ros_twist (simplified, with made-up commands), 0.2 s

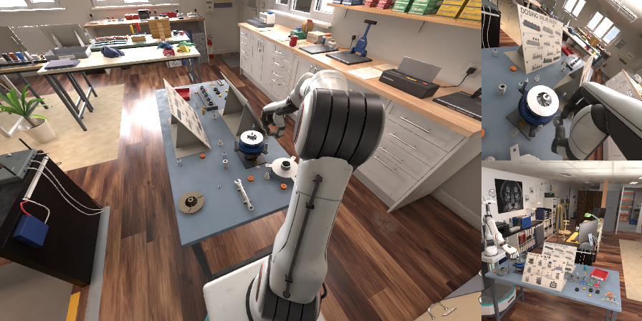R 618 -271 163, -1 1 -100, 98 18 -1, 8, tips 24 46 155, 25 86 157, 9 64 89, -14 61 80, -31 59 73. Base. Head -22 45. Camera 17 125 689, 66 -27 -71, -37 -93 0

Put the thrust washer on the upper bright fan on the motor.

twist: {linear: {x: 0.019, y: 0.055, z: 0.035}, angular: {x: 0.00, y: -0.03, z: -1.01}}
gripper: {position: 0.000}
thumb: {thumb_x: 0.000, thumb_y: 0.000, thumb_z: 0.000}
index: {index_x: 0.000, index_y: 0.000, index_z: 0.000}
middle: {middle_x: 0.000, middle_y: 0.000, middle_z: 0.000}
ring: {ring_x: 0.000, ring_y: 0.000, ring_z: 0.000}
little: {little_x: 0.000, little_y: 0.000, little_z: 0.000}
cmd_vel: {linear: {x: 0.000, y: 0.000}, angular: {z: 0.00}}
head: {pan: 0.00, tilt: 0.00}
